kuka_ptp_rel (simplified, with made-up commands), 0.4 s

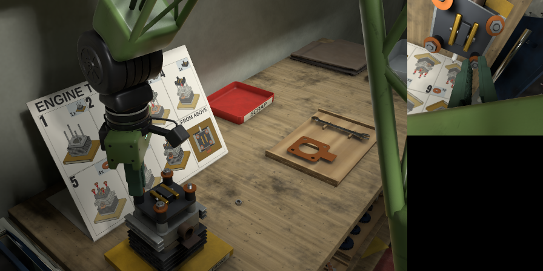R joints -17 14 126 0 40 137, 583 158 170, 0 0 -100, -86 50 0, 12. Torso joints 559. Base. Camera 65 285 614, 76 -37 -54, -44 -90 -1

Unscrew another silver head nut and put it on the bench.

PTP_REL {A1 -0.02, A2 -0.01, A3 0.01, A4 -0.07, A5 -0.01, A6 -34.88}
GRIP(0.1)
